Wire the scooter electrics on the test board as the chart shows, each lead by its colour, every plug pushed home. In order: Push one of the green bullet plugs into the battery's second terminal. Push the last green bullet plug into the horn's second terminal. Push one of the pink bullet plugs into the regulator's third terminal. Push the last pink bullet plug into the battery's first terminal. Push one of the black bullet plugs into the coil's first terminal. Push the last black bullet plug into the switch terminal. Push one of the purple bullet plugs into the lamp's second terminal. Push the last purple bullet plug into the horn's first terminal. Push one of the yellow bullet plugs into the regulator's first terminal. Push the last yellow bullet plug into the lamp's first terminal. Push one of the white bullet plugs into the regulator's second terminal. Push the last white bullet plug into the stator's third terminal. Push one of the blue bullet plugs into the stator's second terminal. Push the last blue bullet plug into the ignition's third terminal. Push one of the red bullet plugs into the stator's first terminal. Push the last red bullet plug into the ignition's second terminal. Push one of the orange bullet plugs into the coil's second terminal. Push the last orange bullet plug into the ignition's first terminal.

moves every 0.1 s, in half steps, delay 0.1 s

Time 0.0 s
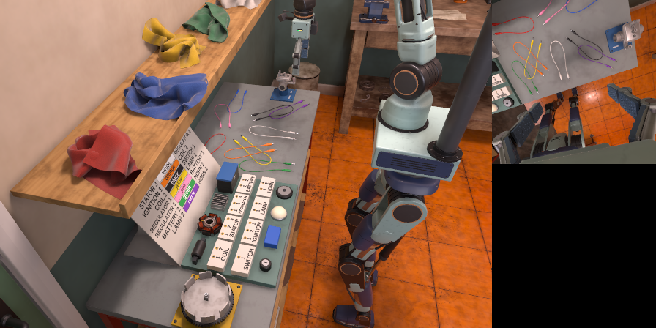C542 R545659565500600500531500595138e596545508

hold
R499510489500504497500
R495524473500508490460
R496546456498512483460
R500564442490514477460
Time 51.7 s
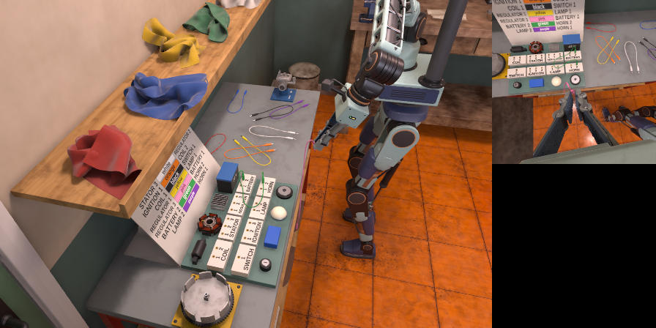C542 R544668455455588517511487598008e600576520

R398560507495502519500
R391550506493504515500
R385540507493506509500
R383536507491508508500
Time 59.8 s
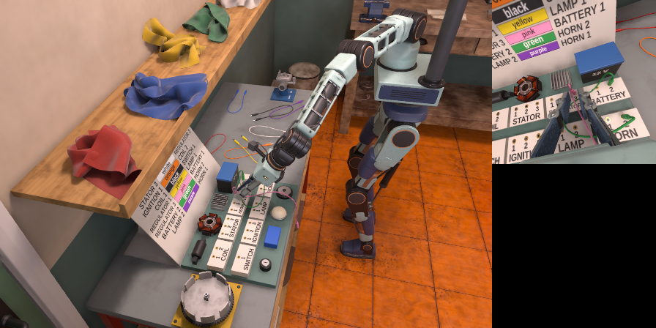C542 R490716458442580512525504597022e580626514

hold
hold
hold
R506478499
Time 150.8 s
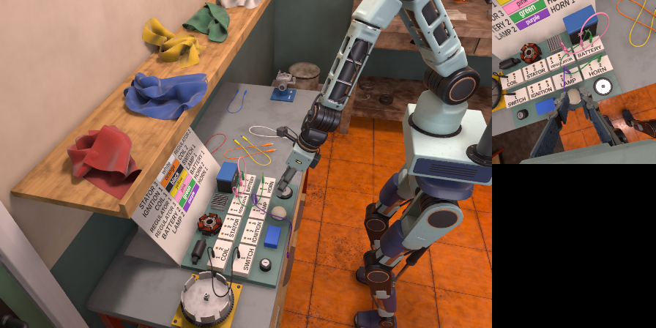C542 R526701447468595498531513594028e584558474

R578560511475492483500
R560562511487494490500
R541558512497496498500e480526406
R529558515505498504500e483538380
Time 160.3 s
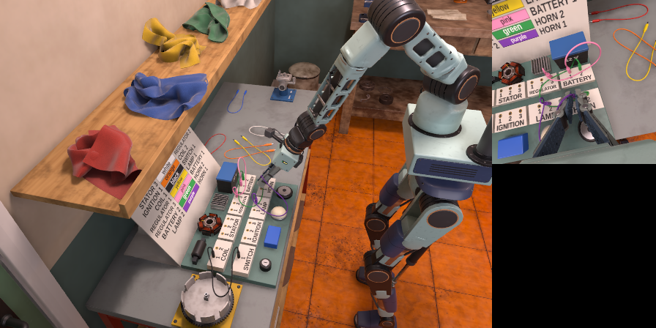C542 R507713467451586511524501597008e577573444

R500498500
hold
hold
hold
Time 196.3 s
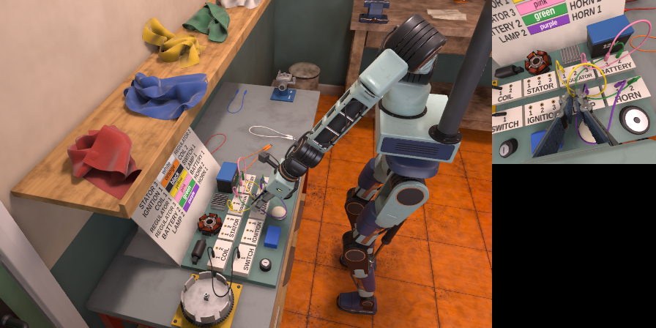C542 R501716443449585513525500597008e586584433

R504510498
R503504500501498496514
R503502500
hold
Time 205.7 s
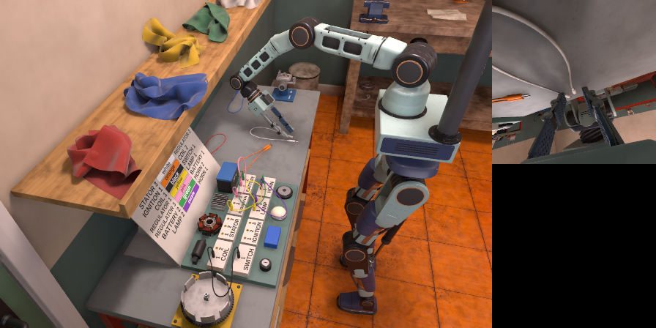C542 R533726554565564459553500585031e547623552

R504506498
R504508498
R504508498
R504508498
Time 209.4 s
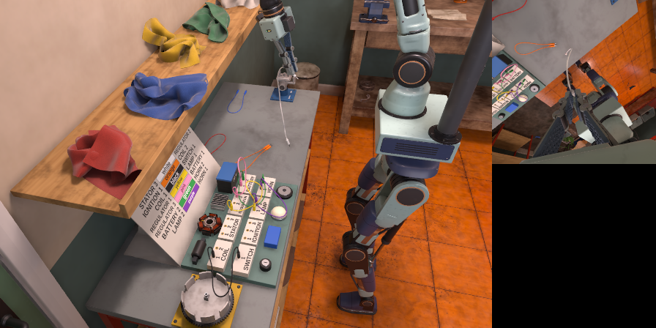C542 R532636520532595500555481581008e594545511

R504452391513486503500
R509462388511486506500
R515472384507486508500
R516480383504486511500
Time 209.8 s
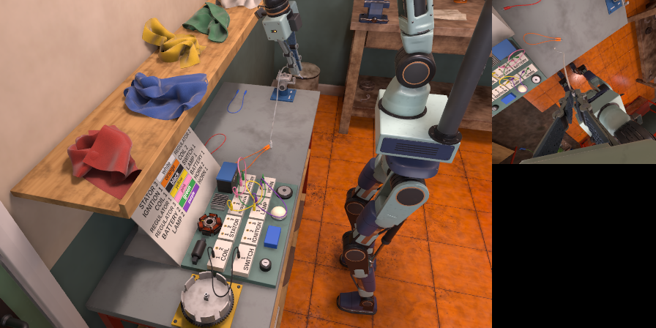C542 R534627496529595514546474585008e599543503

R519488382500486513500
R520494381497486513500
R521500382496486515500
R524504382493486515500
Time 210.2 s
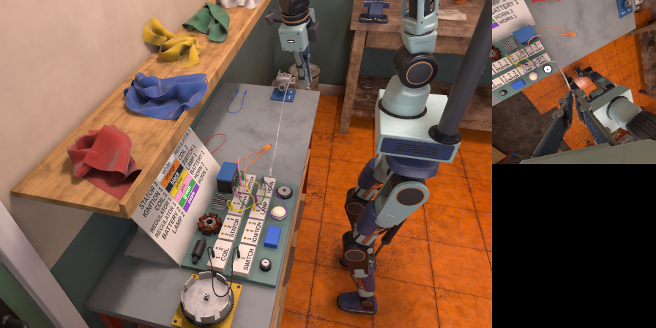C542 R538624470518597517539477589008e603542498

R526508383489486517500
R526512383488486519500
R529516383488486519500
R529518385486486517500
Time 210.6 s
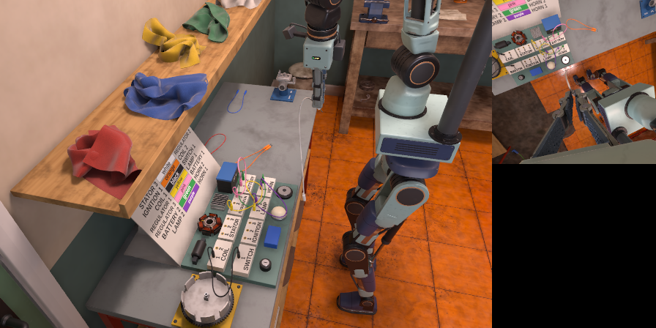C542 R544626444504599512532487594008e605542495

R524516405486488514500
R519514424489490511500
R512510449491494508500
R509506466493496505500
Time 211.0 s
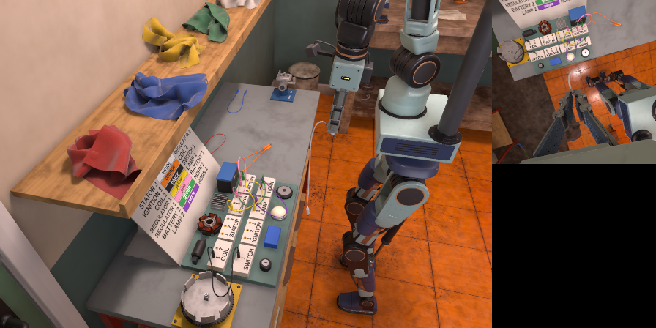C542 R550630425493600505525497597008e604542492

R504502482
R501502496
hold
hold
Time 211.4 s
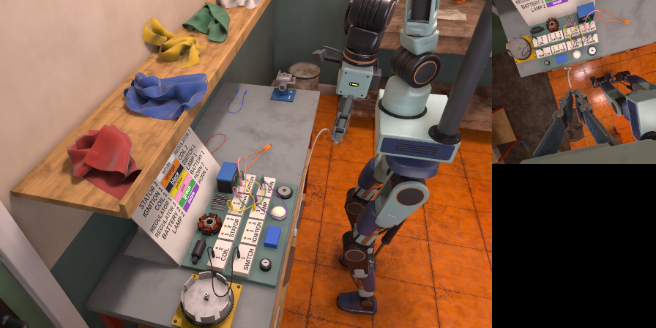C542 R551630422491600502524500597008e604542492

hold
hold
hold
hold
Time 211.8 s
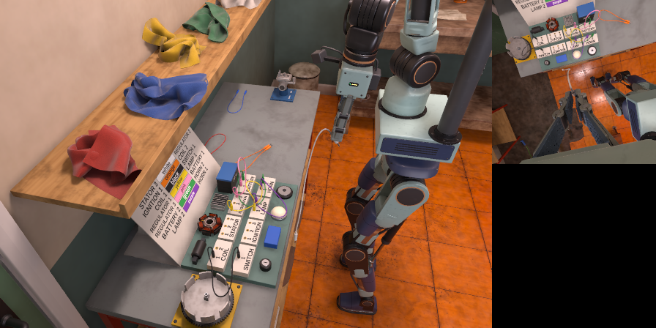C542 R551630422491600502524500597008e604542492

hold
hold
hold
hold
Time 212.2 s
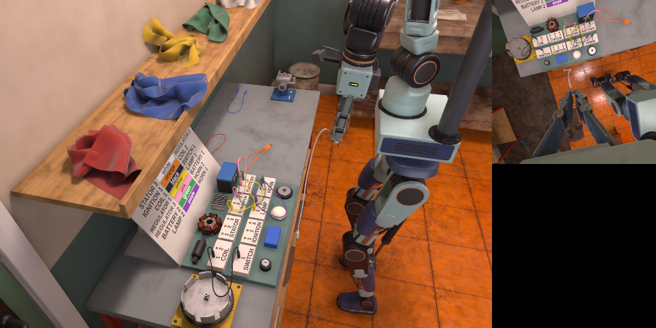C542 R551630422491600502524500597008e604542492

hold
hold
R500522503505498507500
R499546507510494513500
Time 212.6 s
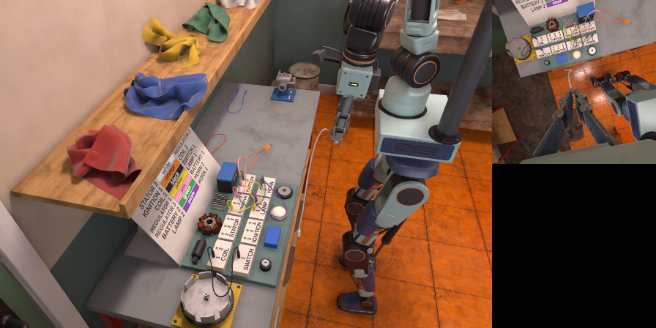C542 R550631422491600503524500597008e604542492

R497570510514494521500
R493584515517494526500e478508483
R484600520518494532500
R470606525517496534500
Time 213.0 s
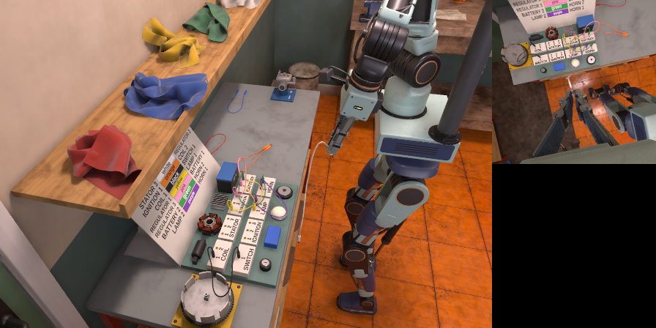C542 R549647425474596514520491598008e599544487

R458602528512498533500
R443596531511500531500
R429586536506502528500
R418576537503502525500
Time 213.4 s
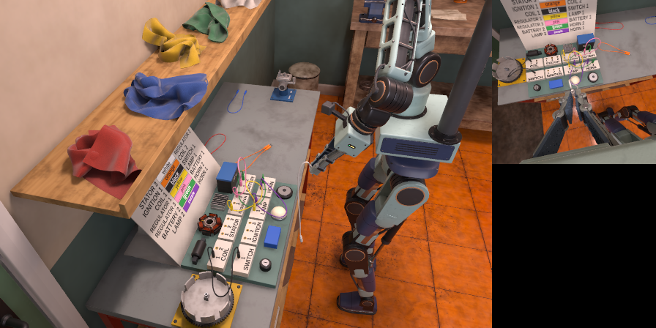C542 R539669431453585523522486597008e588551476

R408560540498504522500
R401548539495504516500
R392542540493506512500
R389536540494506511500e445532505
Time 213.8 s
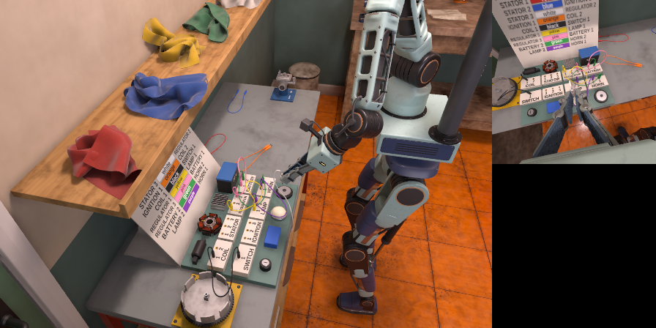C542 R519682439443579524527491596008e578558472

R391534539493506509500
R394540538491504508500
R406558533492504507500
R422574528494504508500
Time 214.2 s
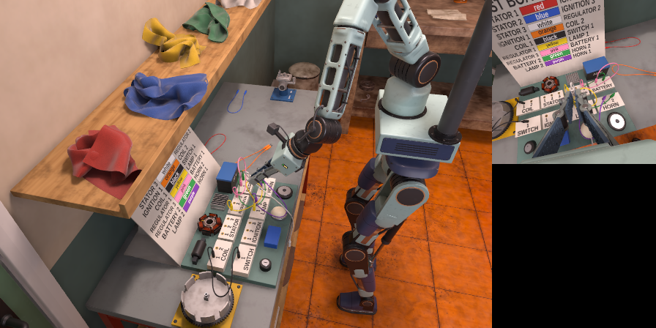C542 R496691447439576522531497595008e565567472

R450576519
R477568510
R492552504499500502500
R496534502
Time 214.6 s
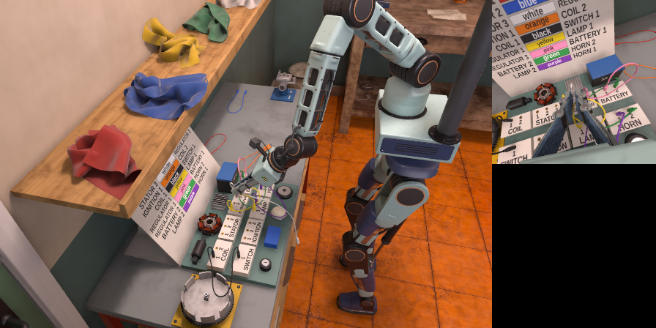C542 R488707450438575521532500595008e556578469

R499516502
R499504502
hold
hold
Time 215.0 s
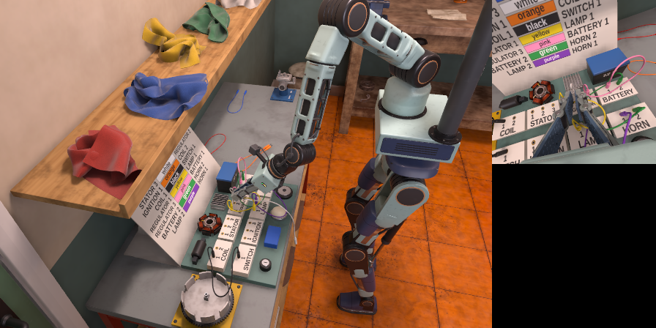C542 R487710450438575521532500595008e555579468

R500500500
hold
hold
hold
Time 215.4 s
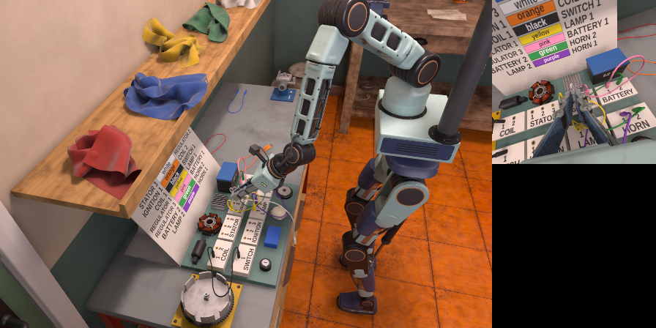C542 R487710450438575521532500595008e555579468

hold
R500506503503500500500
R502510504506500499500
R502512501
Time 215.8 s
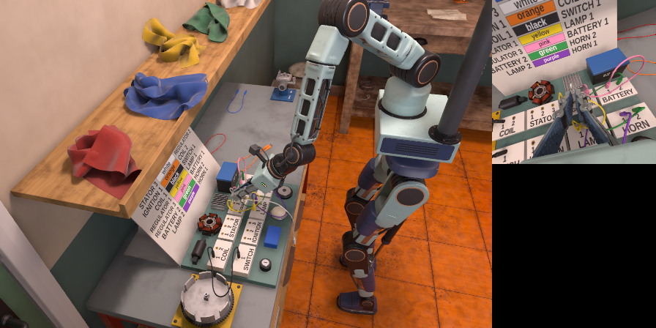C542 R487711450438575522532499595008e555581467

R500510500
R500510500
R500510500
R500510500
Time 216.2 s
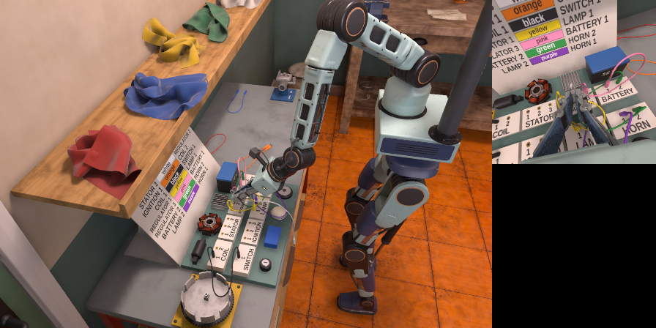C542 R488713450438575523532498595008e554582467

R500510500
R500510500
hold
hold
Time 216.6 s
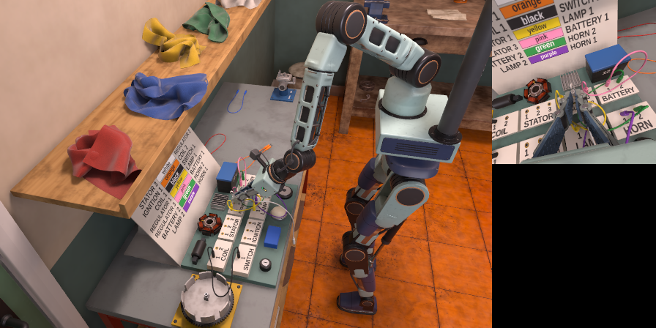C542 R488714450438575523532498595008e554583466

hold
hold
R500506500
R500512500
R500516500
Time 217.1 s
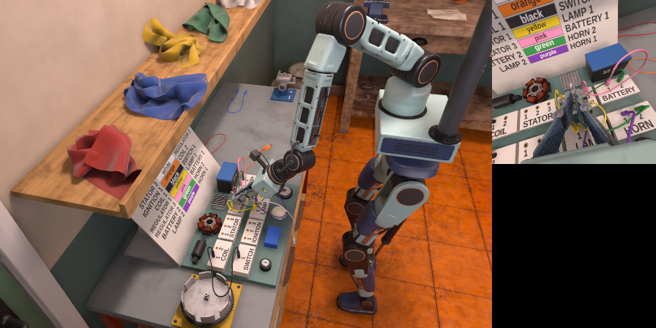C542 R488715450437574523532498595008e554584466

R500520500
R503522500
R503526500
R503530500499500494500
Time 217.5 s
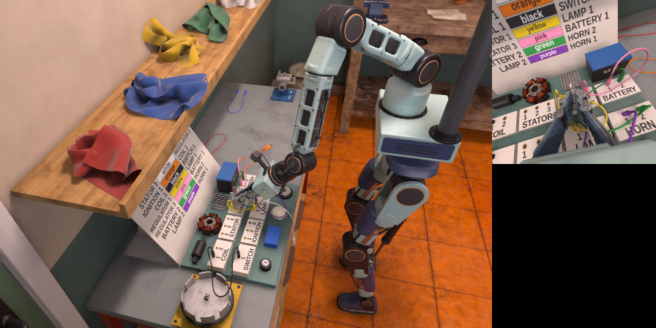C542 R488716450436573524533498595008e553585465

R503528500
hold
hold
R503514500
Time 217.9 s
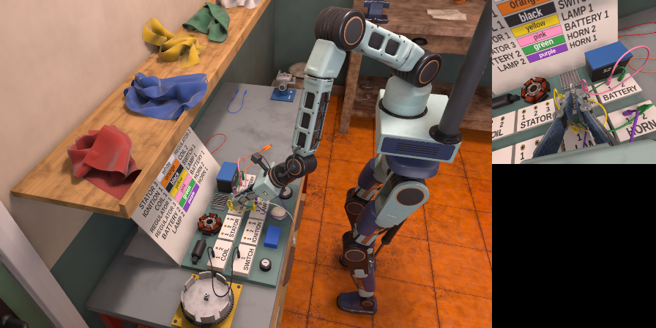C542 R487716450436573524533498594008e553586464

R501504498498498493514
hold
R501502498
hold
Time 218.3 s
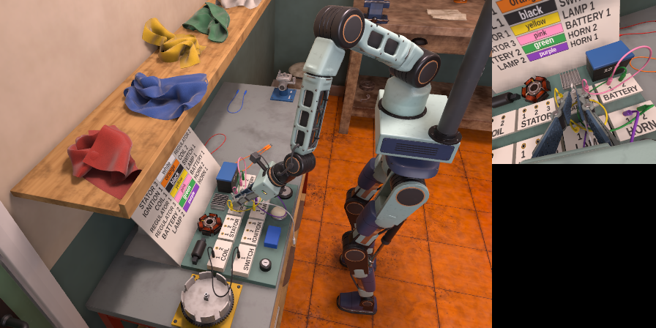C542 R487716450437574523532498595021e553585465

hold
hold
hold
hold
R507480498
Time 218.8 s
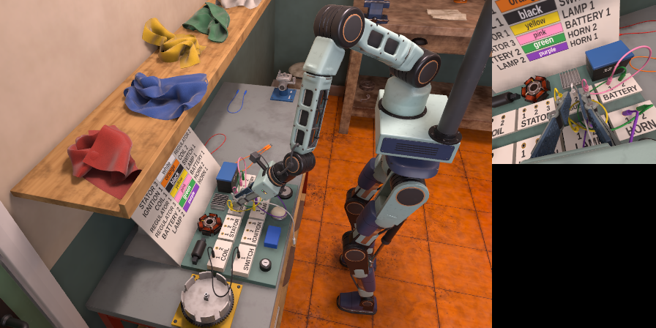C542 R488716450438575523532498595021e553585466

R514456495500502497500
R526432490495500493500
R540426485489500489500
R556438480477500477500
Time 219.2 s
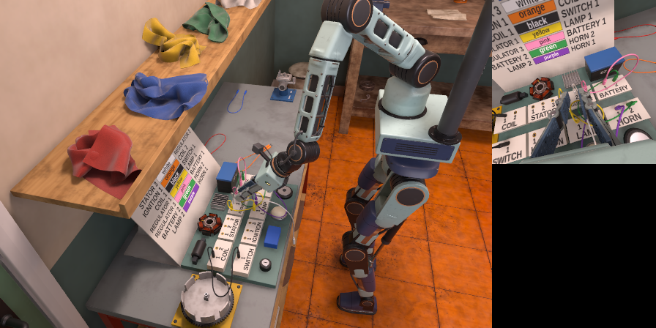C542 R493704448441579520532500595022e560573471

R567458476469500468504
R570476476462502465500
R570488476459504465507
R571498477458506467500
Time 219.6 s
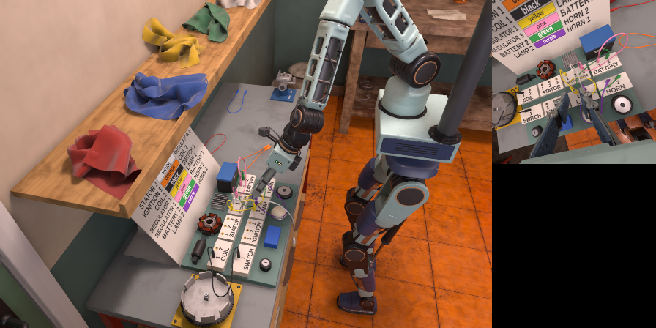C542 R508697443462592498535517592030e566561486

R574506480456508468500
R587518487459510471500
R595530493466512476500
R583538501481508482500
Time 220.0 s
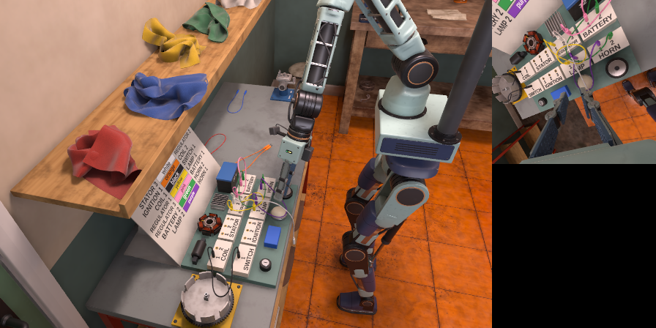C542 R526700441480594473547534582030e566560498

R562540508496504492500
R544538515507500498500
R536534516513498503500
R531534522519500505500
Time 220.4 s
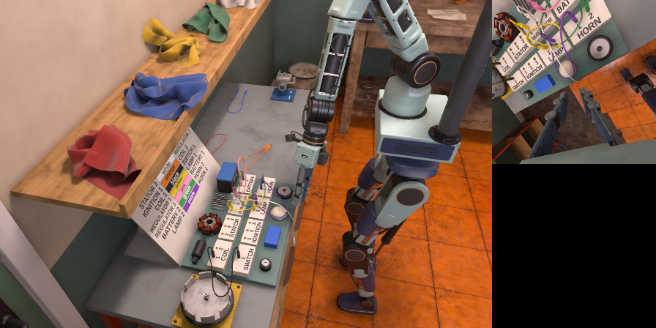C542 R537709443482595475548531582030e572559479

R527536521522500507500
R526542525527498511500e559532373
R525544527530498513500e571548365
R525552533536498516500e592570351
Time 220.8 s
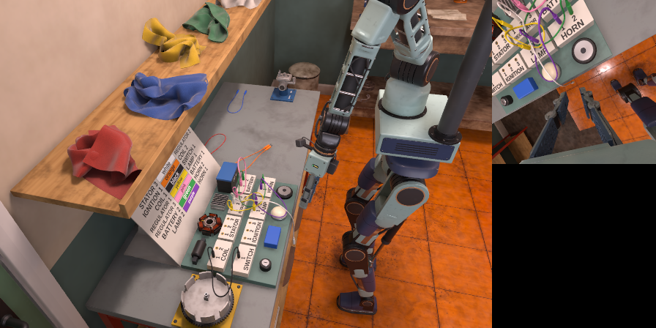C542 R542717449476597492546519587030e584565452

R526560535539500518500e610596347
R521562534538500520500
R516556528532502518500
R511548519523502513500
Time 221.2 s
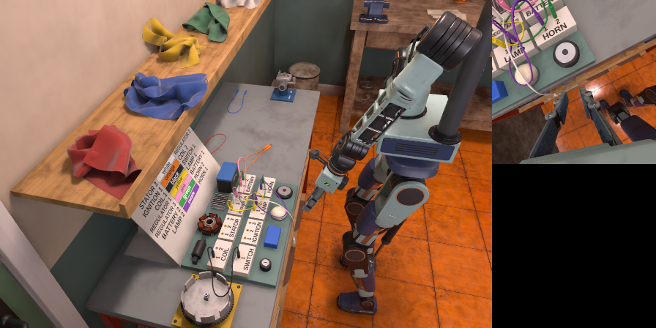C542 R547730455463592516544502590030e606586425

R506538512512500507500
R504522508505500504500
R502508501
hold
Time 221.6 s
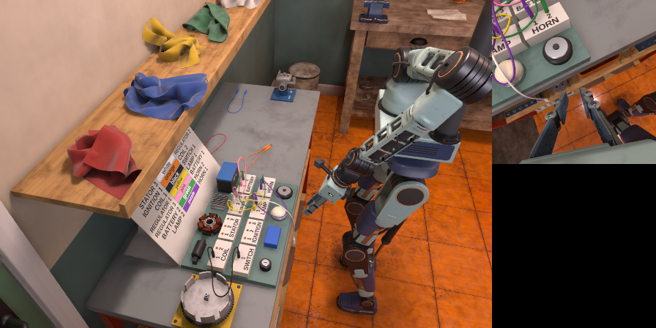C542 R548735457460589521545499589030e612596420

hold
hold
R494514472500500500510
R486528443
R478538427501500498500
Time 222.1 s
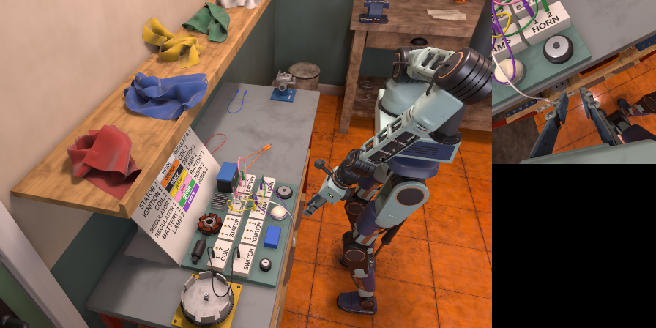C542 R547737453460589521545499589033e611597419

R472542425
R469542433498500499500
R471540449498500499500
R475530470
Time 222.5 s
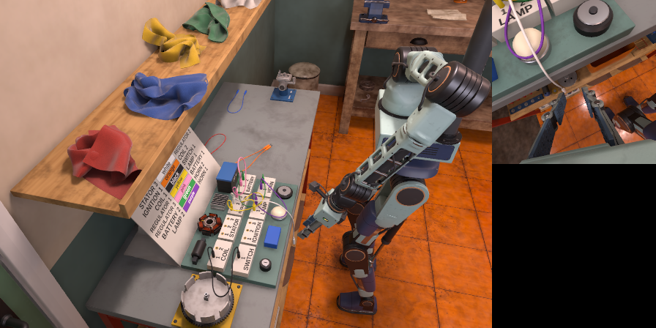C542 R541746438461589522545498589040e605605417

R480518487
R490508497498498499500
hold
R500500500
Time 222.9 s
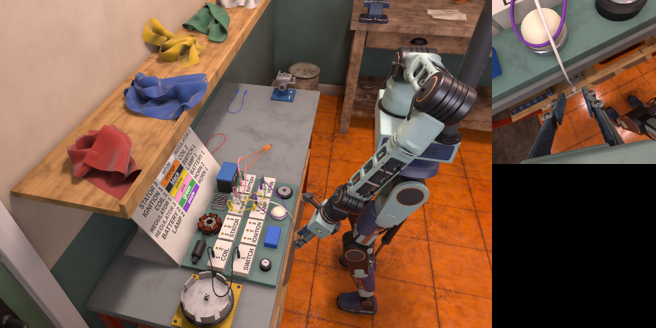C542 R537749435462590522545498589040e602607418

hold
hold
hold
R493506505498500499488
R488514509498500496500
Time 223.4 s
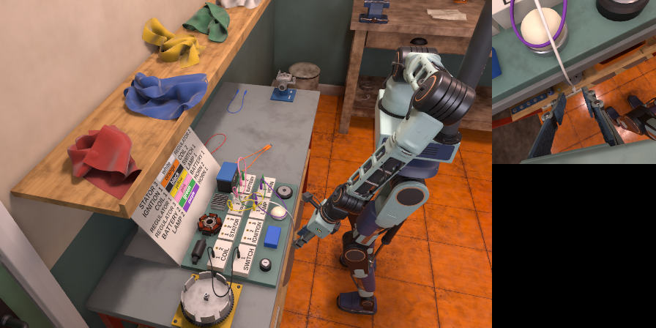C542 R537749435462590521544498590040e601607418

R484518510
R485516509500500497500
R492510507500500497500
hold
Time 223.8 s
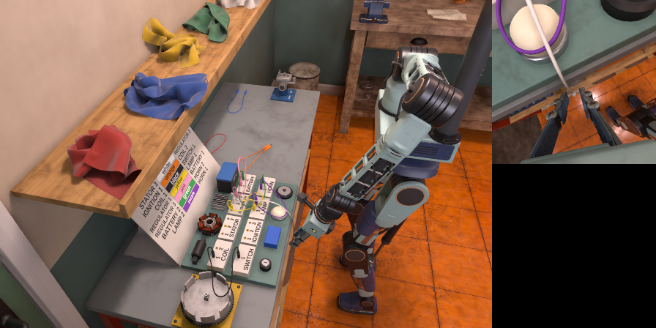C542 R534753437464591521545497589028e595609419

hold
R500500500500500500472
R500500500
hold
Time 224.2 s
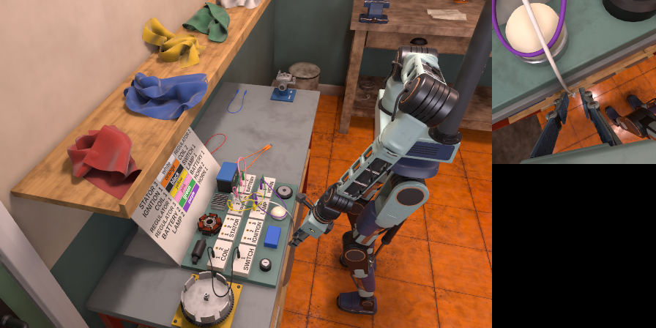C542 R534753437464591520545497589025e595609419

hold
hold
hold
hold
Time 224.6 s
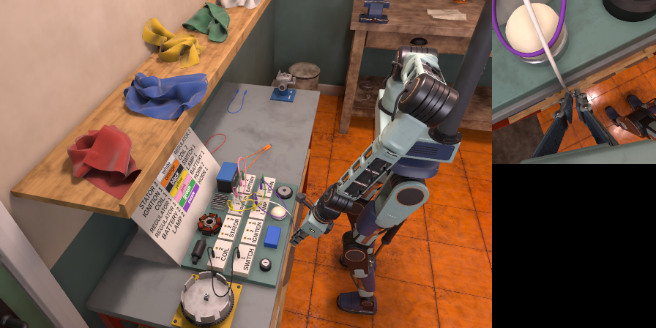C542 R534753437464591521545497589008e595609419

hold
R508478496
R519454492501498498500
R525432487504496498500
R526416483505492497500
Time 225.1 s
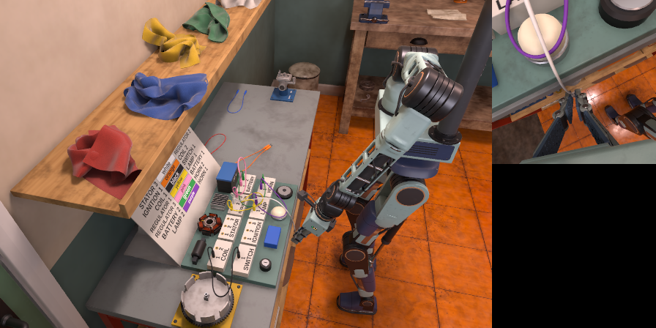C542 R537746436465591520544497590008e599600421

R521398476509488495500e520402539
R514388476512486494500e512400550
R496382476512486497500
R476384479511484499500
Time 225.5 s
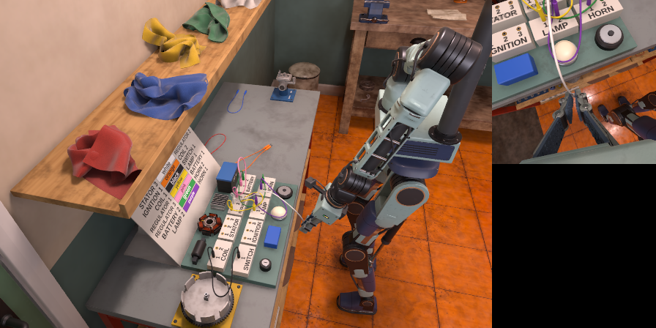C542 R541724431465591523535490593008e603579430

R448394485508486499500
R422406492504490501500
R402424502501494506500
R393438507497494508500
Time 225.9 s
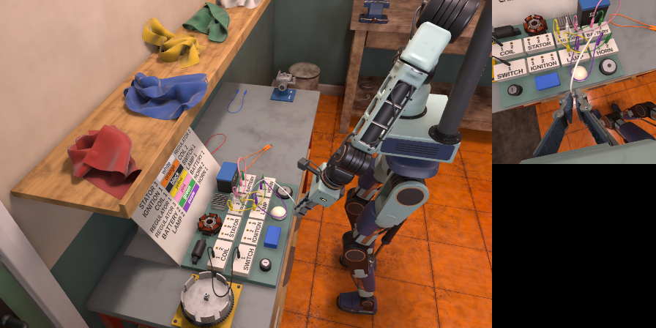C542 R528702428463590523526486596008e597568442

R388452514494496508500
R381462516493498509500
R380478517491500511500
R382492517491500511500
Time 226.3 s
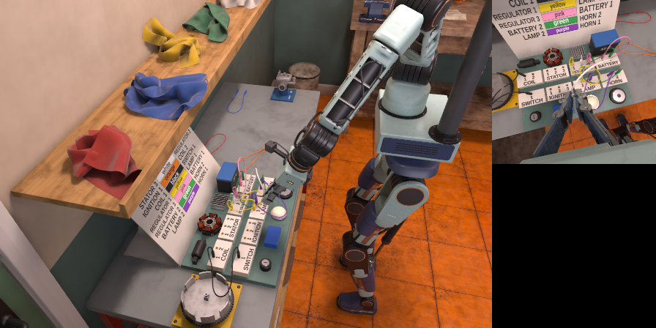C542 R504692431457589519525492597008e586568448

R392522517491500511500
R406552516493500509500
R444570510495500506500
R478570503
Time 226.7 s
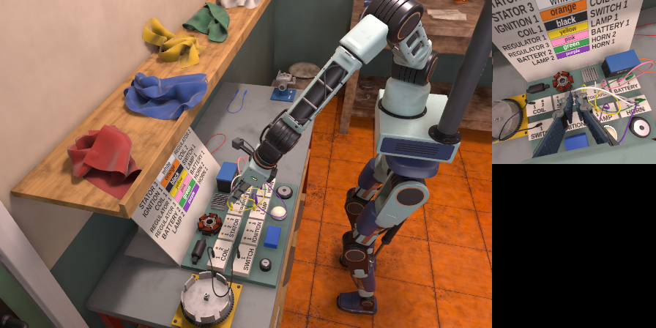C542 R482699435452587514526498597008e573578447

R498556499498498503500
R501540498
R503520500
R501506498
